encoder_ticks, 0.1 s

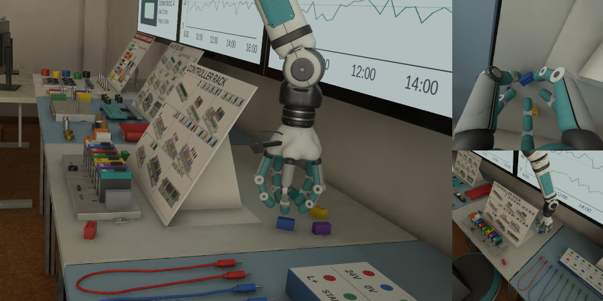R joints 31 89 61 0 30 -89, 567 -307 835, 0 0 -100, 54 84 0, 46, tips 0 -31 146, 29 -9 147, 18 25 146, -18 25 147, -29 -10 147. Torso joints 983. Base. Camera 124 -1185 1160, 32 92 -24, 95 -31 9
2405,3063,2737,2053,2391,1032,46,0,-31,146,29,-9,147,18,25,146,-18,25,147,-29,-10,147,983,0,0,2048

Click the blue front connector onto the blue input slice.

2405,3092,2703,2053,2397,1043,46,0,-31,146,30,-9,147,18,25,146,-18,25,147,-29,-10,147,983,0,0,2048
